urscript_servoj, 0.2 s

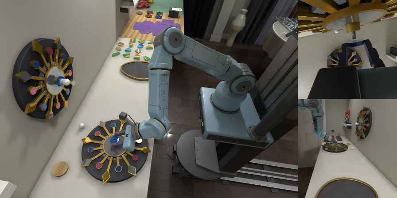R joints -7 61 47 113 68 -85 160, 585 317 882, 86 7 -50, -8 100 0, 37. Torso joints 524. Base. Camera 435 662 1514, 5 -68 -73, -99 -14 6
servoj([-0.1271, 1.0638, 0.8139, 1.9643, 1.1892, -1.4814, 2.7856])
rq_move(123)
set_torso([0.524])
set_base([0.000, 0.000, 0.0000])

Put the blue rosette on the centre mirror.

servoj([-0.1289, 1.0645, 0.8121, 1.9613, 1.1927, -1.4786, 2.7785])
rq_move(255)
